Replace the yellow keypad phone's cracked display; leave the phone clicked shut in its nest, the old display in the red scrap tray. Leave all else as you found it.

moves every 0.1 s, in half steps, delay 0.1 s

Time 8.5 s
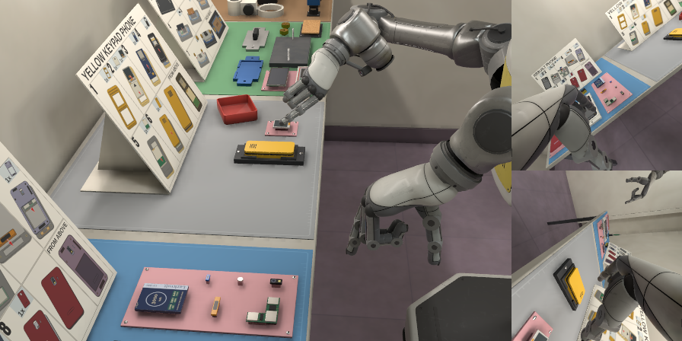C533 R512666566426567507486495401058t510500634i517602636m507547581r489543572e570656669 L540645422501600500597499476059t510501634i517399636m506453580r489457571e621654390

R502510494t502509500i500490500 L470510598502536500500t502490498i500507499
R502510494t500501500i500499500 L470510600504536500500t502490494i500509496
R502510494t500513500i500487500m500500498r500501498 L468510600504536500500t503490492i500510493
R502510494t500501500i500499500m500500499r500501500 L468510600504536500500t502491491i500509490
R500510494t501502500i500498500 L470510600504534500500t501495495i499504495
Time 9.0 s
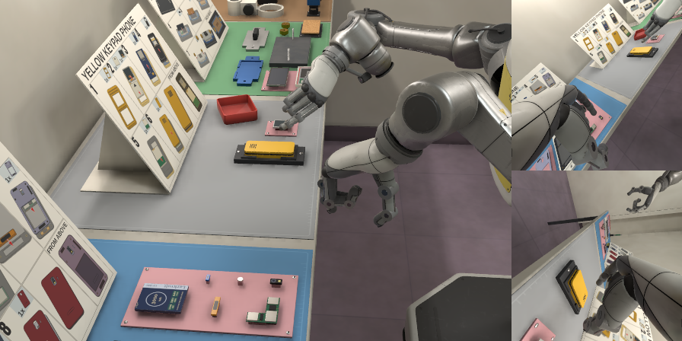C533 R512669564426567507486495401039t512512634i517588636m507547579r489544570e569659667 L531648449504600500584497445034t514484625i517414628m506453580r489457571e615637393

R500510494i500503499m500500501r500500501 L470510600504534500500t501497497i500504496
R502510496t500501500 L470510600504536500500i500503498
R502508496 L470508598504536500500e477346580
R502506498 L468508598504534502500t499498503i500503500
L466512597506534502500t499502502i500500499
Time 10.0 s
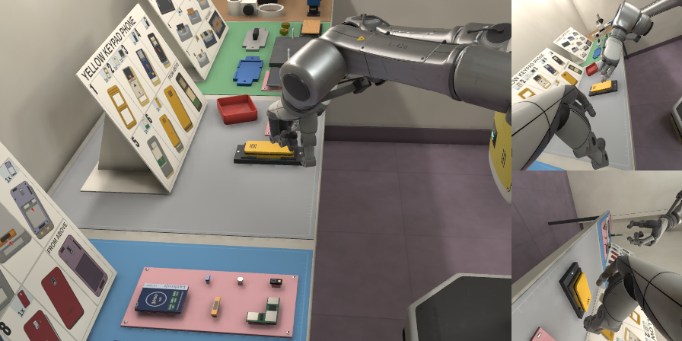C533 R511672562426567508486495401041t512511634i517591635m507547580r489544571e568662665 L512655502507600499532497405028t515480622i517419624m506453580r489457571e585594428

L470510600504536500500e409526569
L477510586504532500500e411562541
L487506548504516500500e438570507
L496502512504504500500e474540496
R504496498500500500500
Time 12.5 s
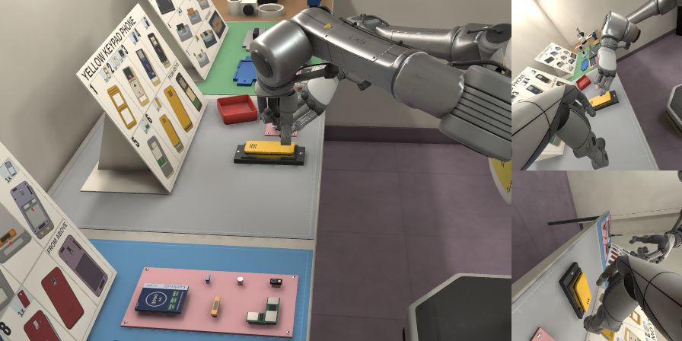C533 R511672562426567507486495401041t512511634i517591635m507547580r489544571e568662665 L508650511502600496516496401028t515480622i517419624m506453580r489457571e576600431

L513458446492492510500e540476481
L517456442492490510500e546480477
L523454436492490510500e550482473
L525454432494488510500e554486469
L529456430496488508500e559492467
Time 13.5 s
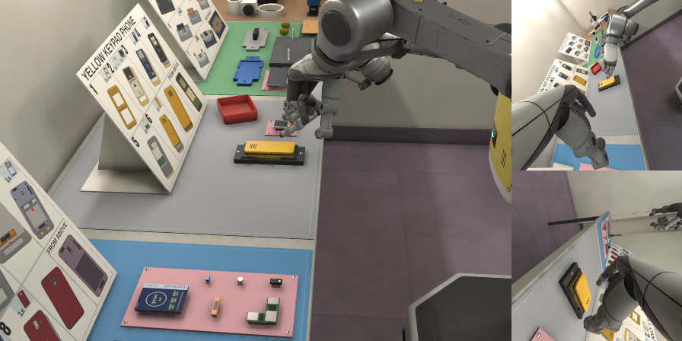C533 R511672562426567507486495401041t512511634i517591635m507547580r489544571e568662665 L521630475487599489537494407028t515480622i517419624m506453580r489457571e607599411

L539492453506494502500e537538463
L537500463508496502500e529544464
L532508473508500500500e519550466
L528512484508502500500e506552470
L524518496508506498500
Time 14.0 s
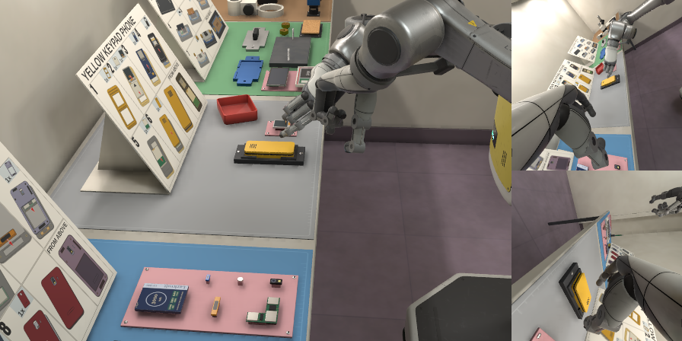C533 R511672562426567507486495401041t512511634i517591635m507547580r489544571e568662665 L530630465484599496540503408028t515480622i517419624m506453580r489457571e614614400

L522520508508510498500e484550482
L520520520508512498500e476554484
L518518530506514498500e468548490
L515520538504516498500e462540495
L513518546504518498500e452538501
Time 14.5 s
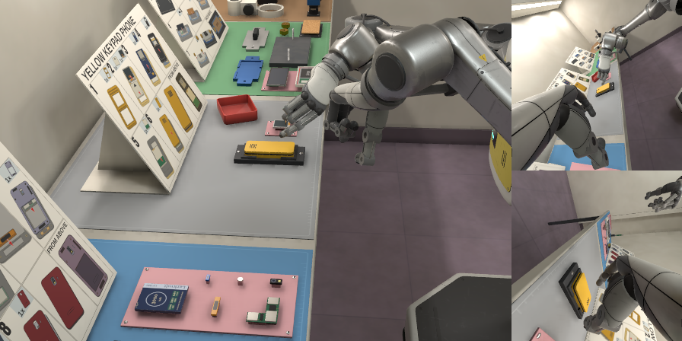C533 R511672562426567507486495401041t512511634i517591635m507547580r489544571e568662665 L534636469485599505530509405028t515480622i517419624m506453580r489457571e607629396

L513514550502518500500e446538505
L513512552500520500500
L515508554498520500500
L515506556498520502500
L515504554496518502500e448512517
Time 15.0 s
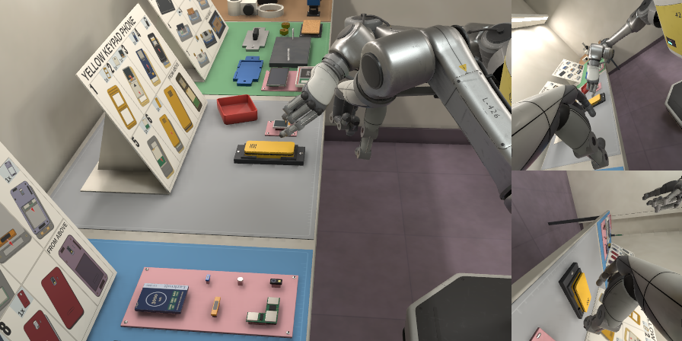C533 R511672562426567508486495401041t512511634i517591635m507547580r489544571e568662665 L537639483487599507513509401028t515480622i517419624m506453580r489457571e592636399

L517504550496518502500e448504523
L517502546496516502500e454504521
L515502542496514502500e458502521
L515500536494512502500e464496519
L514500530496510504500e470494520
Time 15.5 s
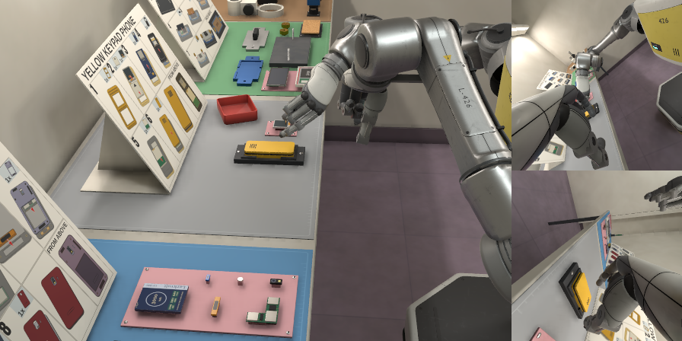C533 R511672562426567508486495401041t512511634i517591635m507547580r489544571e568662665 L541641496486599504497503400028t515480622i517419624m506453580r489457571e580635405

L512498524496510504500e474498516
L510498518e480498514
L506498514498504500500e488496508
Le492500504
L504498502
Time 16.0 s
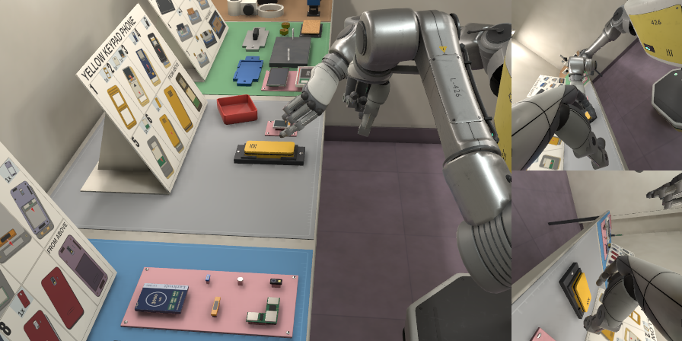C533 R511672562426567507486495401041t512511634i517591635m507547580r489544571e568661665 L543641501485599501491500400028t515480622i517419624m506453580r489457571e576634407

hold
hold
hold
L482506522500500498500
L459516543500502494500
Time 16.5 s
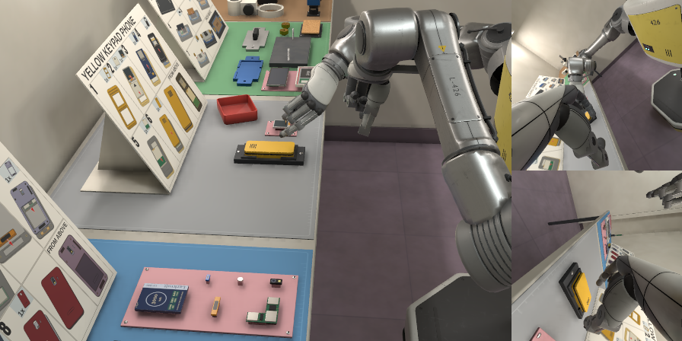C533 R512672562426567507486495401041t512511634i517591635m507547580r489544571e568662665 L542642502485599501491500400028t515480622i517419624m506453580r489457571e573635409

L439524563498502492500
L431528573498502492500
L429530577500502490500
L429530575500502490500
L427530575498500492500
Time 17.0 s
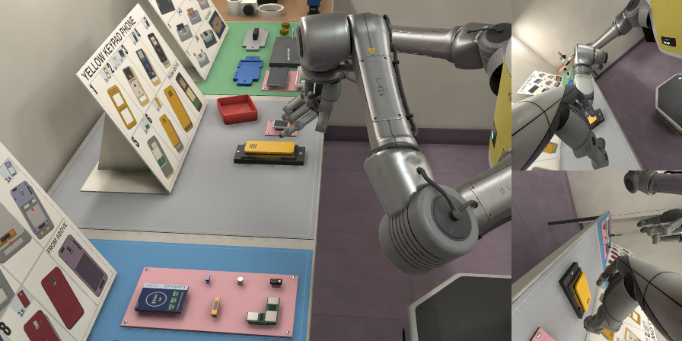C533 R511672562426567508486495401041t512511634i517591635m507547580r489544571e568661665 L523650521496600501489500401028t515480622i517419624m506453580r489457571e551642428

L427530575498500492500
L427530575500502492500
L429532575500502492500
L433536575498502492500
L439544575498500492500
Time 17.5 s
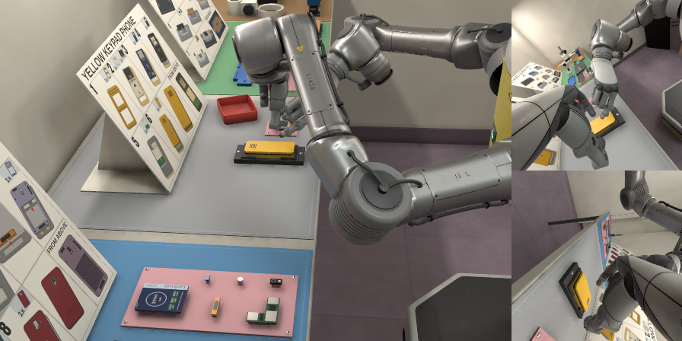C533 R511672562426567508486495401041t512511634i517591635m507547580r489544571e568661665 L503659541506600499487500401028t515480622i517419624m506453580r489457571e537646452

L459552567500500496500
L479558556
L493552540e494524524
L502540526e496520516
L504522512e498514508
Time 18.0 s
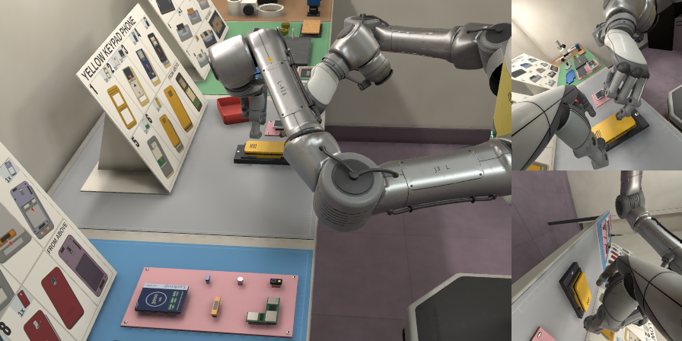C533 R511672562426567507486495401041t512511634i517591635m507547580r489544571e568662665 L497672554509600498487500401028t515480622i517419624m506453580r489457571e533652464

hold
hold
hold
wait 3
L500498498
hold
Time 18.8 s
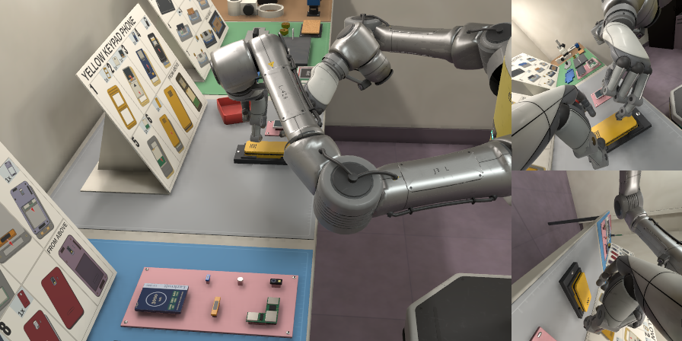C533 R511672562426567507486495401041t512511634i517591635m507547580r489544571e568662665 L497673555508600499487500401028t515480622i517419624m506453580r489457571e533653464

hold
hold
R490510482i500498500 L504506502
R481522466t500502500 L506512506
R473532466 L504516506
R472538478 L504514504
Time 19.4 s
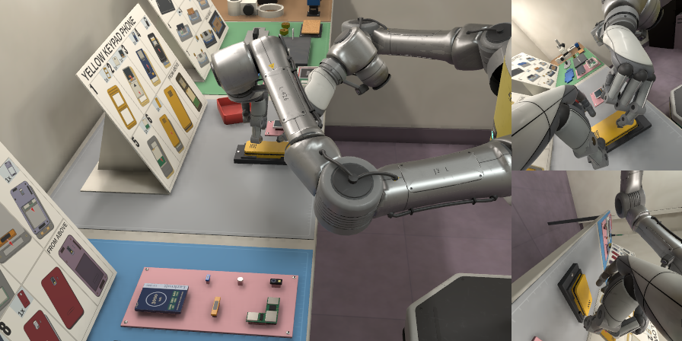C533 R508676557426567507486495401040t512512634i517589635m507547580r489544571e564665660 L497676555508600499487500401028t515480622i517419624m506453580r489457571e533654464

R480532492498500500500i500495500m500500499 L506514504
R488524500t500509499i501486499m500500497r500500498 L506514504
R494518502t500499499i500497500m499500500r500499500 L504516502500498500500
R500512500t500500499i499501501m500500501 L502516500
R502508500t499497500i499500500
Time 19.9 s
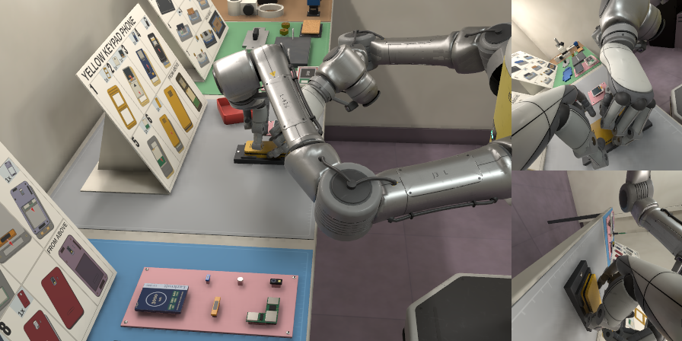C533 R504683556426567507486494401033t513516634i517582635m506547579r489543571e565671658 L498680556508600499488500401028t515480622i517419624m506453580r489457571e533657463

R502506500t501513499i501486498m500500499r500501498 L502502500
R502504500t502526496i503474494m500500496r500500497
R502504500t501518498i502482497r500500497 L502498500
Rt500509499i501487498m500500497r500500497
Rt499499500i501496500m500500497r500500497
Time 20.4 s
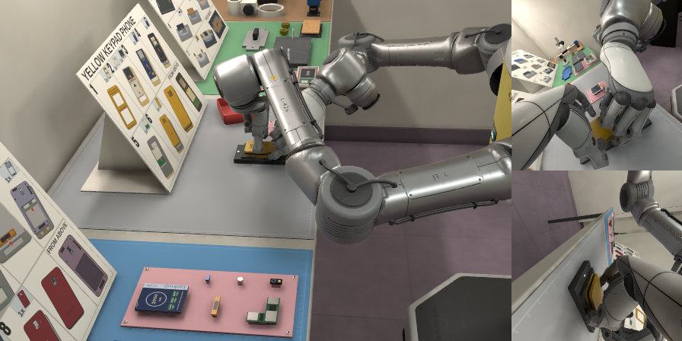C533 R504684555426567507486495401027t514521634i516580635m507547576r489543568e565672658 L498681556508600499488500401028t515480622i517419624m506453580r489457571e533658463

Rt499494500i500501500m500500497r500500497
Rm500500499r500501499
Ri500501500m500500502r500501502
hold
Rm500500503r500500503
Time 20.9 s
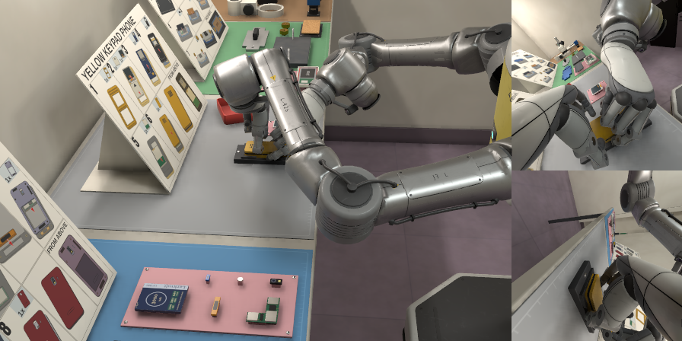C533 R504684555426567507486495401028t514519633i516581635m507547575r489544567e565671658 L498681556508600499488500401028t515480622i517419624m506453580r489457571e533658463

L502498502
hold
Rm500500502r500499501
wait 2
R500498502r500500501 L502502500
R500490502t499496501i500502500m500500501 L502506500
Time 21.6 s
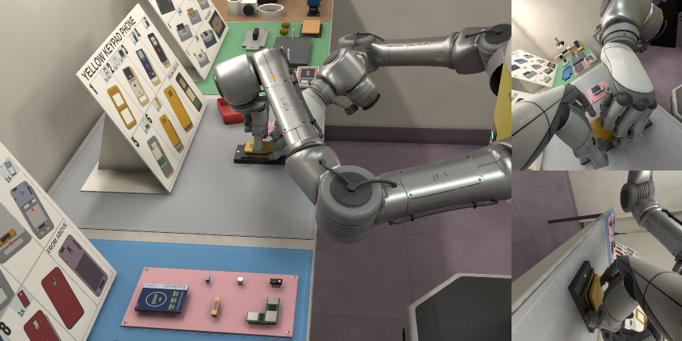C533 R504684555426567507486495401028t514519633i516581635m507547579r489543570e565671658 L498681556508600499488500401028t515480622i517419624m506453580r489457571e533658463

R500490502i500504500r500500501 L502508500
Rm500500501r500500501 L502506500
Rt500501500m500500501
L502500500
Li500502500
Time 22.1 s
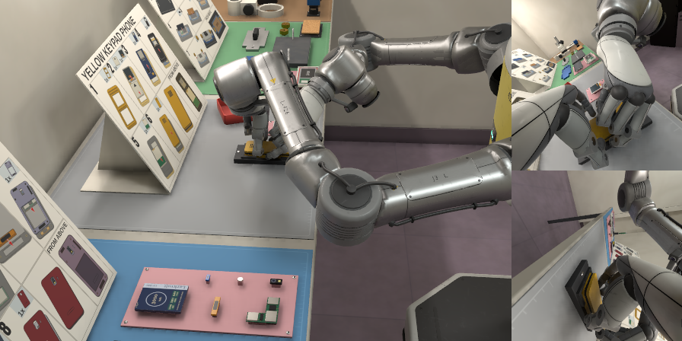C533 R503683556426567507486494401034t513516634i516585635m507547580r489543571e564670658 L498683557508600499488500401028t515480622i517419624m506453580r489457571e533659463

Lt501496500i501505500
Lt500501500i501505500
Li500502500
Lt500495499i500505498m500500499r500499499
Lm500500498r500499498
Lt501494499m500500497r500499497
L502496500
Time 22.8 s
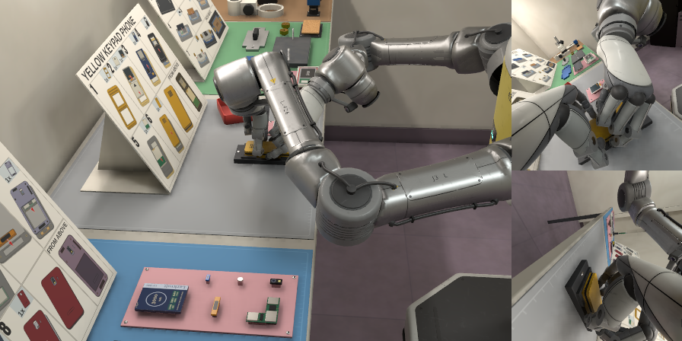C533 R503683556426567507486494401034t513516634i516585635m507547580r489543571e564670658 L498683556508600499488500401025t515479622i517423623m506453579r489456570e533659463

L504494500m500500498
L504492500t500494500r500500499
L504488498t500494499i500504499
L504488500t501493499i501506499m500500499r500500499
L502490500
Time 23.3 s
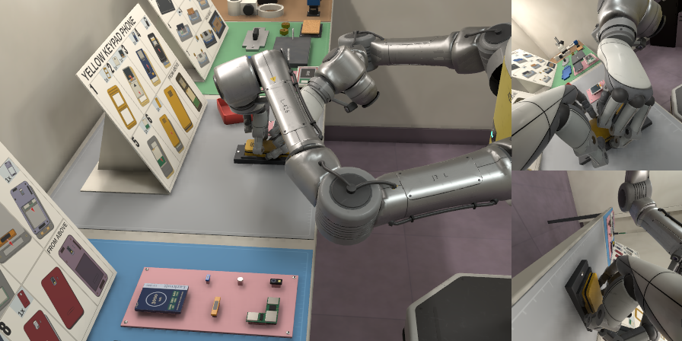C533 R503683556426567507486494401034t513516634i516585635m507547580r489543571e564670658 L498681556508600499488500401024t515478622i517423623m506453576r489456568e533658463

L502494500t500492498i501508498m500500498r500500498
Lt500491498i501509497
Rt500501500i500498500 Lt501490498i502510497m500500498
Rt501505500i500495500 Lt501489498i502511497r500499499
Rt501508500i500492500 Lt501488498i502512497
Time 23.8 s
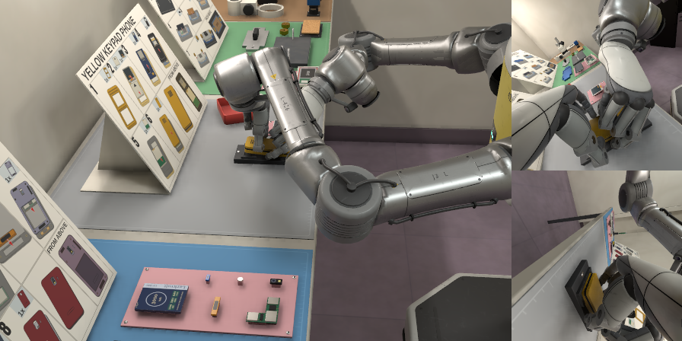C533 R503683556426567507486494401033t513516634i516584635m507547580r489543571e564670658 L498680556508600499488500401024t515478622i517423624m506453574r489456566e533657463

Rt501510500i500495500 Lt501487497i501513496m500500499r500499499
Rt500499500i500499500 Lt501486497i502514495r500500499
Rt500508498i501489498m500500499r500500499 Lt501485497i502515495m500500498
Rt501519495i503478495m500500496r500500497 Lt501484496r500500499
Rt502528493i504472492 Lt501484496i502516494r500500499
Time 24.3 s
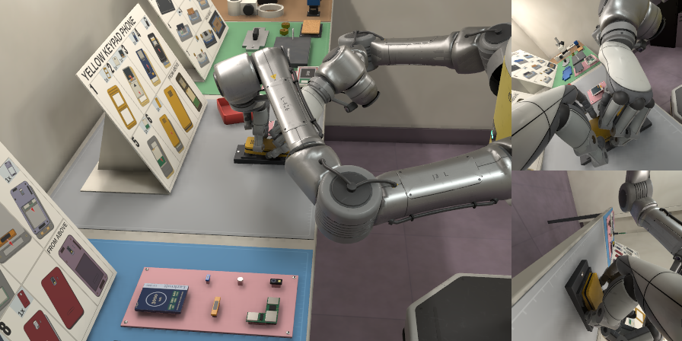C533 R503683556426567507486494401026t514521634i516580635m507547579r489543570e564670658 L498680556508600499488500401023t515478623i517423624m507453572r489455564e533657463

Rt502527493m500500497r500500497 Lt502483495i503517493m500499499r500499498
Rt502528493i503472492m500500497r500500497 Lt502482495i503518493
Rt502528493m500500497r500500497 Lt502481495i503519493m500500499
Rt502528493m500500497r500501497 Lt502481494m500500499r500500499
Rt502529492m500500497r500501497 Lt502480494i503520492m500500498
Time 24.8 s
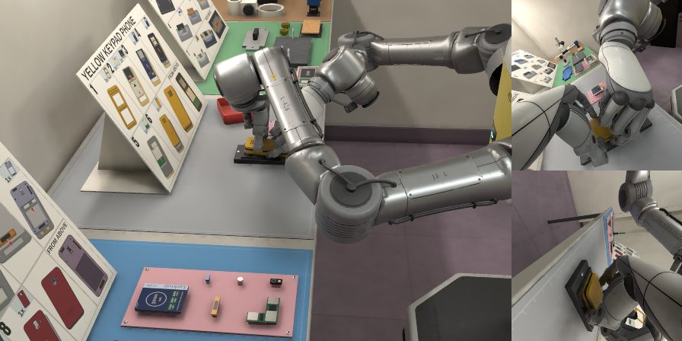C533 R503683556426567507486494401025t514522634i516578635m507547573r489544565e564670658 L498680556508600499488500401024t515477623i517423624m507452570r489454562e533657463

Rt503529492m500500497r500501497 Lt502479494i503521492
Rt503529492m500500497r500501497 L502496500t502479494r500499499
R502500500t503528492m500501497 L502492500t502479494
Rt503528492r500501499 L502492500t502479494i504521491
R502502500t502528493m500501498r500501499 L502492500t502479494
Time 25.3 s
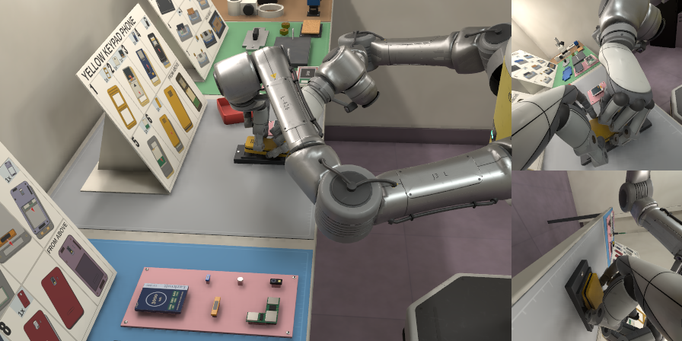C533 R503683556426567507486494401025t514522634i516579635m507548568r489545561e565670658 L498680556509600499488500401024t515478623i517423624m507452568r489453561e533657463

Rt502528493m500501499 L502490500t502479494
Rt502528493 L502490500t502479494
Rt502528492 L502490500t502479494
Rt502528492i504472492 L500490500t502479494
Rt502528492 L502492498t502479494
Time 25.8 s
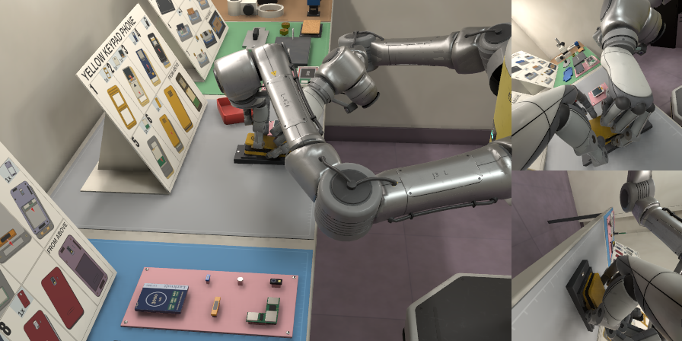C533 R503683556426567507486494401025t514522634i516579635m507549567r489546560e565671658 L498678557508600499488500401024t515477623i518423624m507452568r489453561e533656464

Rt502528493 Lt502479493
Rt502528493 L502496500t502479493m500499499
Rt502528492 Lt502479494
Rt502528492 Lt502479494
Rt502528492 Lt502479494
Rt502528492 Lt502479494
Rt502528492 Lt502479494
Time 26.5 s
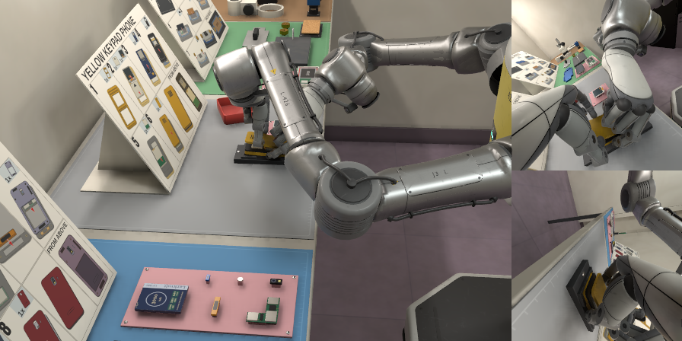C533 R503683556426567507486494401025t514522634i516579635m507549567r489546560e565671658 L498678556508600499488500401024t515477623i518423624m507451567r489453561e533656464

Rt502528492 L494494500t503479494
R502496498t502528493 L478486502t503479494
Rt502528493 L460480503t503479494
R502496500t502528492 L444480505t503479494
Rt502528492 L444484499t503479494
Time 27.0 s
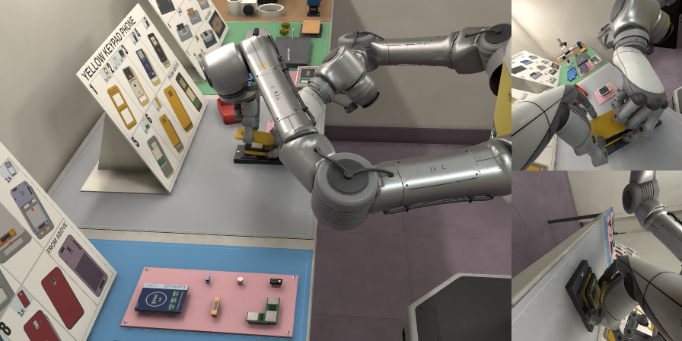C533 R503683556426567507486494401025t514522634i516579635m507549567r489546560e564671658 L489674557509600499488500401024t515477623i518423624m507451567r489453561e532652470

Rt502528492 L456484493t503479494
Rt502528492 L474486492t503479494
Rt502528492 L490492496t503479494
Rt502528492
Rt502528492
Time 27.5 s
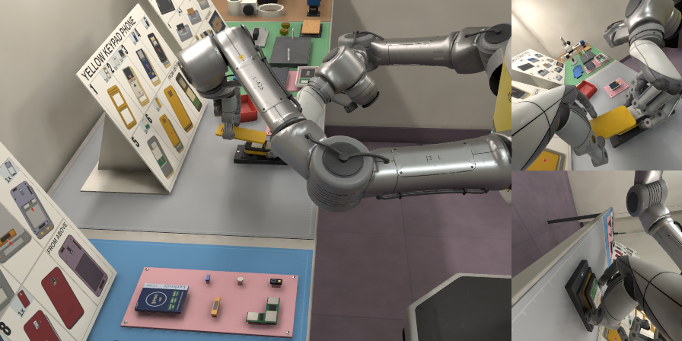C533 R503683556426567507486494401025t514522634i516579635m507549567r489546560e564670658 L482672556509600499488500401024t515477623i518423624m507451567r489453561e531650474

Rt502528492
Rt502528492 L500498484500500498500
R504498500500498500500t502528492 L499498460
R504498498t502528492 L499498434502500496500
Rt502528492 L497498414502498492500e509500448
Rt502528492 L481500414502498492500
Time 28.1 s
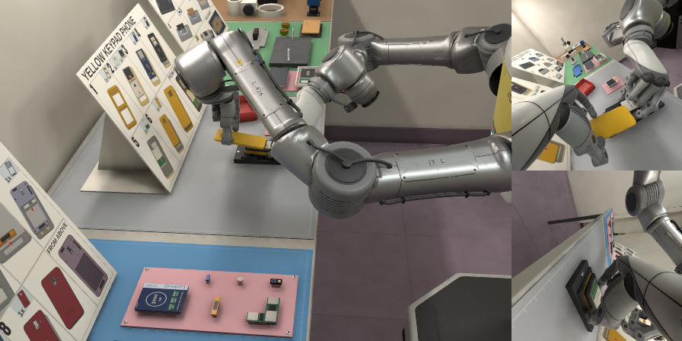C533 R504683556426567506487494401025t514522634i516579635m507549567r489546560e565670659 L482672546511599500488501401024t515477623i518423624m507451567r489453561e532650465

Rt502528492 L459502429500498492500
Rt502528492 L445518459500500492500
Rt502528492 L442538493500500492500
Rt502528492 L456552509
Rt502528492 L482556510
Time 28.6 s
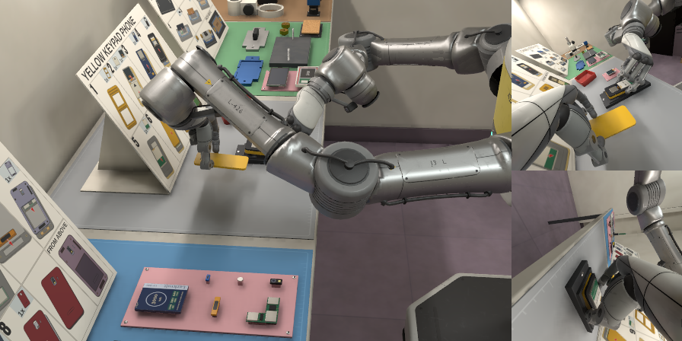C533 R503683555426567506486494401025t514522634i516579635m507549567r489546560e564670659 L469678534519598502489504401024t515477623i518423624m507451567r489453560e531649474

Rt502528492 L498546504
Rt502528492 L502532500
Rt502528492 L504518500
Rt502528492 L504506502
Rt502528492 Lt502489498i501511497
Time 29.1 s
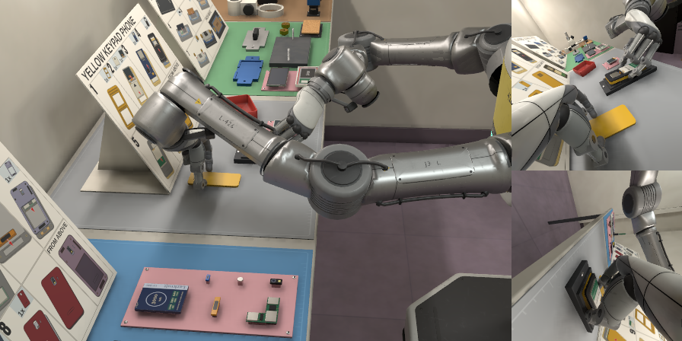C533 R504683555426567506487494401025t514522634i516579635m507549567r489546560e564670659 L468688534518598501489503401024t515477623i518423624m507451567r489453560e531654474

Rt501528492 Lt500500501i499500500
Rt501528492 Lt500501500i500499500
Rt501528492
Rt501528492 Lt500502500i500498500
Rt501528492 Lt500502500i500498500
Rt501528492 Lt499504500i499496500
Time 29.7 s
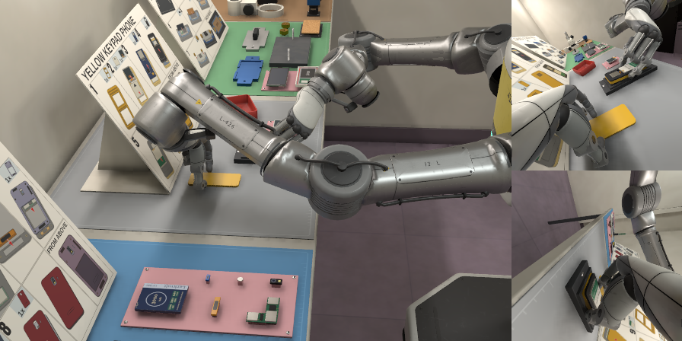C533 R504683555426567506487494401025t514522634i516579635m507549567r489546560e565670659 L468688534518598501489503401027t515479623i518421624m507451567r489453560e531654475

Rt501528492 Li500497500
Rt501528492 Lt500501500m500501505r500502504
Rt501528492 Li499500499m500501506r500503507
Rt501528492 Lt500499500i499500499m500500506r500503507
Rt501528492 Lm500500506r500501506
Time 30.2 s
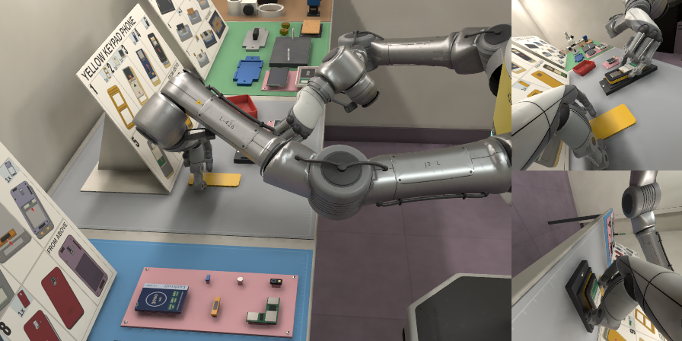C533 R504683555426567506487494401025t514522634i516579635m507549567r489546560e564670659 L468688534518598501489503401030t514481623i517418624m507452573r489456567e531654474

Rt501528492 Lm500501506
Rt501528492 Lm500501505r500500502
Rt501528492 Lr500500501
Rt501528492
Rt501528492
Rt501528492
Rt501528492 L506496498
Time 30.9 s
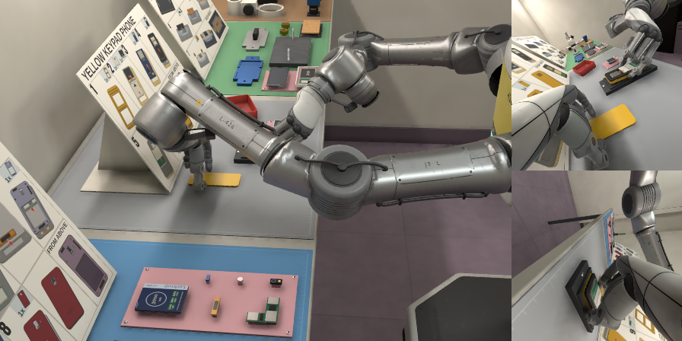C533 R504683555426567506487494401025t514522634i516579635m507549567r489546560e564670659 L468688534518598501489503401029t514481623i516418624m506453580r489456571e531654474

Rt501528492
Rt501528492 L504498500
Rt501528492
Rt501528492
R502500500t501528492 L504492500
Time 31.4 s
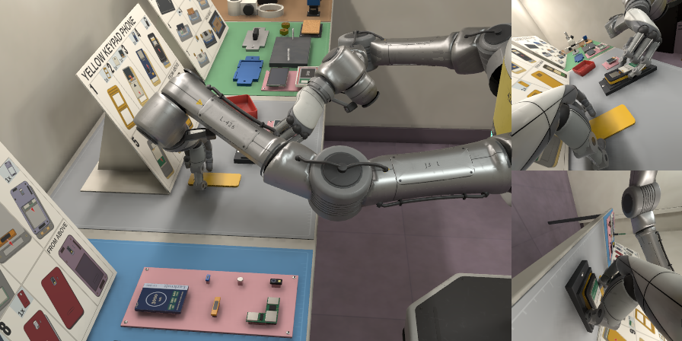C533 R504683555426567506487494401025t514522634i516579635m507549567r489546560e565670659 L468688534518598501489503401029t514481623i516418624m506453580r489456571e531654474

Rt501528492 L504484500
R504502500t501528492 L504464500
Rt501528492 L508444504
R502504500t501528492 L530434520500500504500e502474488
Rt500521495i503478494 L555440541498502508500e506486470
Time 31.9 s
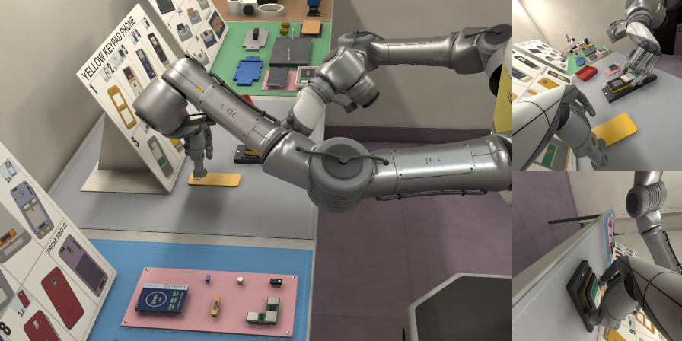C533 R504683555426567506487495401025t514522634i516579635m507549567r489546560e565670658 L471677536517599501489503401029t514481623i516418624m507453580r489456571e531649473

Rt500507499i501492499 L573462555498502510500e504504468
R502502500t500499500i500501500 L581488565500502508500e504518474
R502498500500500500500 L571506565500502506500
R502496500i500501500 L555512559500500506500
Rt500499500 L535516549
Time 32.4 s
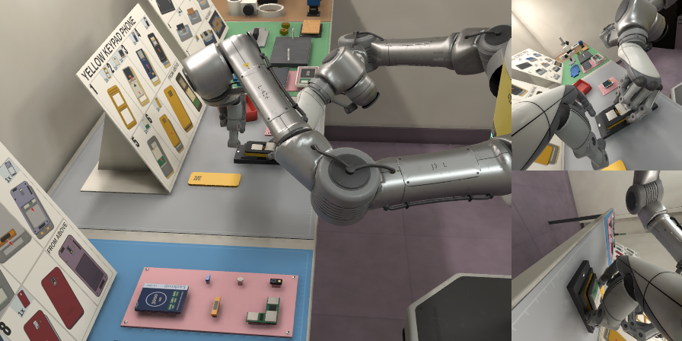C533 R504684555426567507487495401029t514520634i516581635m507549567r489546560e564671658 L488674553509600498488499401029t514481623i516418623m507453580r489456571e532652467

R502496500t500497500i500502500 L519516532
Rt499493500i500507500m500499504r500499503 L508510516
Rt499495500m500498507r500498506
Ri500503500m500498508r500497507
Rt500501500m500500507r500499506
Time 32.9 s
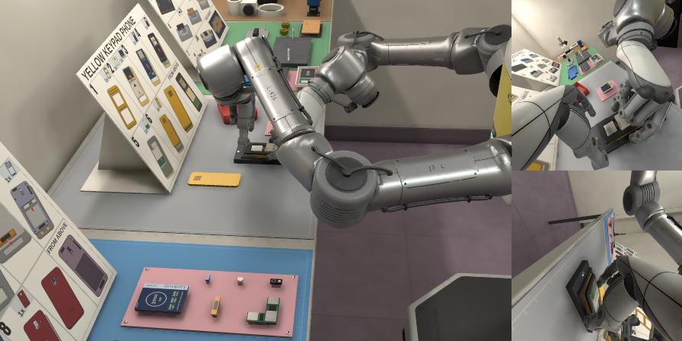C533 R504683555426567506487495401037t513514634i516587635m507547574r489544566e564671658 L490677557509600499488500401029t514481623i516418623m506453580r489456571e532653469

Rt500501500m500500505r500500505
Rm500500503
Rm500500502r500500502
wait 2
R504492500
R506484500
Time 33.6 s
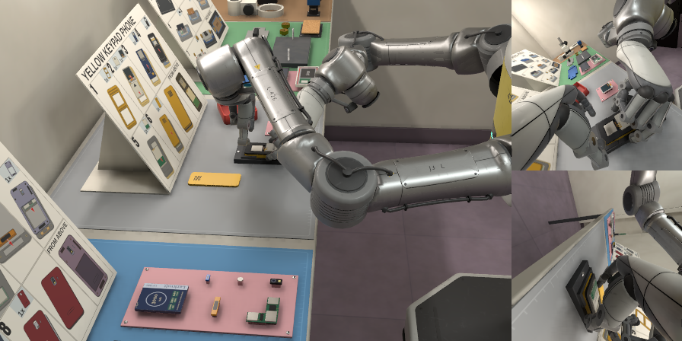C533 R504683555426567506487495401036t513515634i516587635m507547580r489544571e564670659 L490677557509600499488500401029t514481623i516418623m506453580r489456571e532654469

R506480500 L502498500
R502480498i500498500
R496486500502500504500t500503500i500495500
R492492500502500506500i500495500
R492496500502500506500i500495500
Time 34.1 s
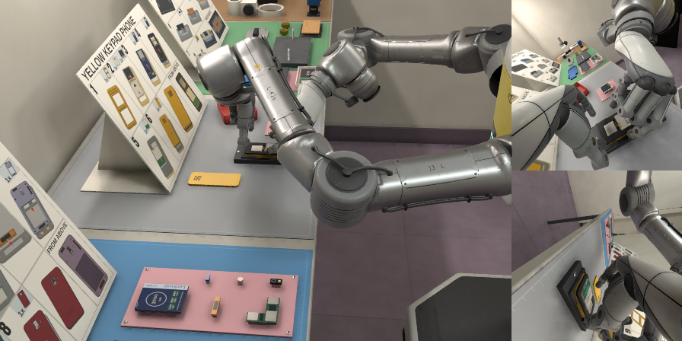C533 R503679555425566507487495401033t513516634i516584635m507547580r489544571e564668658 L490677557509600499488500401029t514481623i516418623m507453580r489456571e532654469

R492498500504500508500t500503500i500495500
R492498500504500508500i500495500
R490498502504500508500t500503500i500495500 L502500500
R490498502504500508500t501504500i500495500 L504508500
R492496500502500508500t501504500i500495500 L508516500
